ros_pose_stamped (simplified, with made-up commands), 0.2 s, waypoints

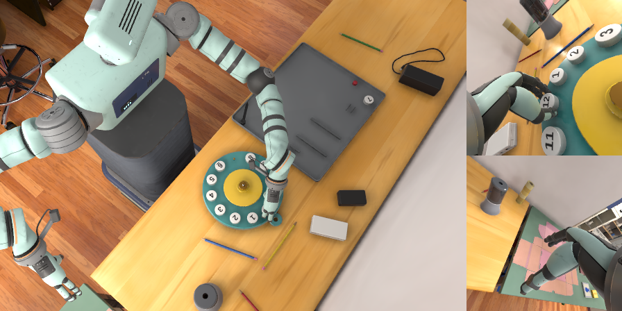R 361 -482 262, 1 0 -100, 94 -34 1, 81, tips 13 -10 103, 18 89 104, 3 90 105. L 622 2 42, 0 0 -100, -53 85 0, 25, tips 13 -21 104, 22 -58 105, 5 -59 105. Base. Camera 718 -311 1198, -23 31 -92, 79 61 1
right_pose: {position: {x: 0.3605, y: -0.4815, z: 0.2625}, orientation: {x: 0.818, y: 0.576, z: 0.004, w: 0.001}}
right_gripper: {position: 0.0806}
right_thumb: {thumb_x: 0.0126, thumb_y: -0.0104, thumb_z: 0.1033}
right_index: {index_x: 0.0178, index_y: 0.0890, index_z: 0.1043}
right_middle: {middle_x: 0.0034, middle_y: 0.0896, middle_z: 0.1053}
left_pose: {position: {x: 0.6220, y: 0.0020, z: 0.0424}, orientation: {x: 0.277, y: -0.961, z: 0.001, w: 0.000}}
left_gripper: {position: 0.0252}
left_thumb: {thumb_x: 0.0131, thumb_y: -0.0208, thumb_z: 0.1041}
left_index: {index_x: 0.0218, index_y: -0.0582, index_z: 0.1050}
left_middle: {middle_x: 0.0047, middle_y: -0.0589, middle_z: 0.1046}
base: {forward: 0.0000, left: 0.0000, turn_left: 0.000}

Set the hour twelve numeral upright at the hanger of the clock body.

right_pose: {position: {x: 0.3611, y: -0.4810, z: 0.2624}, orientation: {x: 0.818, y: 0.576, z: 0.004, w: 0.001}}
left_pose: {position: {x: 0.6221, y: 0.0020, z: 0.0307}, orientation: {x: 0.282, y: -0.960, z: 0.000, w: 0.001}}
left_gripper: {position: 0.0101}
left_thumb: {thumb_x: 0.0172, thumb_y: -0.0578, thumb_z: 0.0861}
left_index: {index_x: 0.0180, index_y: -0.0383, index_z: 0.0981}
left_middle: {middle_x: 0.0044, middle_y: -0.0400, middle_z: 0.0964}
base: {forward: -0.0001, left: -0.0001, turn_left: 0.000}
